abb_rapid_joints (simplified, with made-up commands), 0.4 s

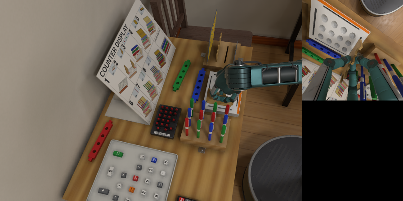R joints -42 12 80 -44 -96 -71, 424 187 98, 19 3 -98, -40 92 -5, 0, tips 0 -12 152, 5 3 151, -6 3 151. Torso joints 802. Base. Camera 178 734 936, 43 -38 -82, -77 -63 -11
MoveAbsJ [-42.2,11.7,79.7,-44.1,-95.7,-70.5], v10, fine, tool0;
g_MoveTo 0.1;
Set_thumb [0.0,-12.5,152.4];
Set_index [5.2,3.0,150.9];
Set_middle [-5.7,3.3,151.2];
Set_torso [802.1];
Set_base [0.0,0.0,0.0];

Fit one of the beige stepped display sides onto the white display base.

MoveAbsJ [-42.1,11.5,79.3,-43.9,-94.9,-70.0], v10, fine, tool0;
g_MoveTo 21.4;
Set_thumb [0.0,11.0,138.5];
Set_index [-19.6,-11.9,130.1];
Set_middle [20.1,-11.6,129.5];
